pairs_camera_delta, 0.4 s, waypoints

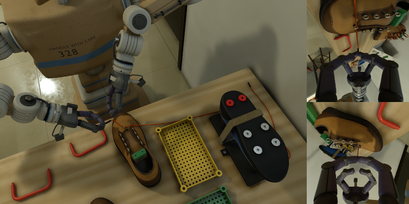R -163 71 737, 82 23 52, -41 -41 82, 0, tips 0 -8 130, 0 6 131. L -143 37 729, -30 90 31, 40 42 -81, 12, tips 0 15 130, 0 -14 130. Base. Camera 794, -5 -48 -88

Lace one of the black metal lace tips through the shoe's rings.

R: position x=+0 y=+0 z=+0 thumb thumb_x=+0 thumb_y=+13 thumb_z=-9 index index_x=+0 index_y=-20 index_z=-15 | L: position x=-5 y=+30 z=+12 rotation rx=-2.4 ry=-2.1 rz=+2.4 grip=+1 thumb thumb_x=+0 thumb_y=+1 thumb_z=+0 index index_x=+0 index_y=+0 index_z=+0 | base forward=+0 left=+0 turn_left=+0.0
